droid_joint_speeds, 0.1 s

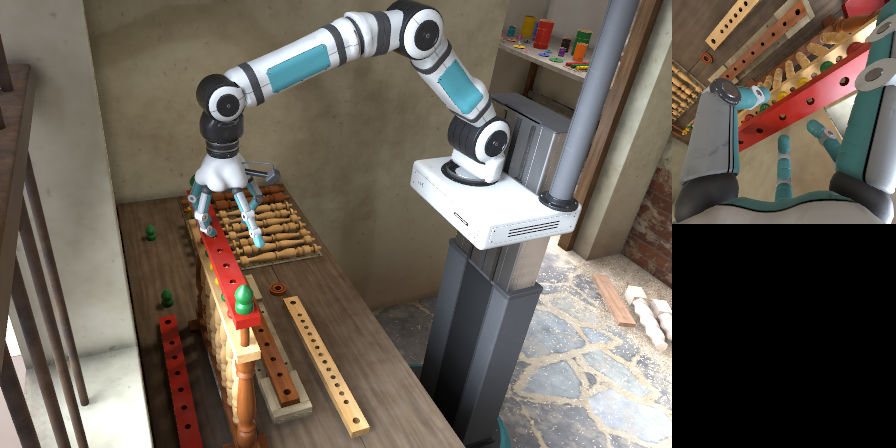R joints -7 38 72 0 70 6, 699 75 429, 0 0 -100, 100 0 0, 62, tips 0 -39 146, 113 -37 129, 23 32 146, -23 31 146, -112 -36 130. Torso joints 866. Base. Camera 891 993 1004, -36 -77 -52, -92 38 7

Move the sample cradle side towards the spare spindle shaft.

[-0.02, 0.19, -0.31, 0.00, 0.12, 0.02, 0.61, 0.000, 0.000, 0.000, 0.000, 0.000, 0.000, 0.000, 0.000, 0.000, 0.000, 0.000, 0.000, 0.000, 0.000, 0.000, 0.000, 0.000, 0.000, 0.00]
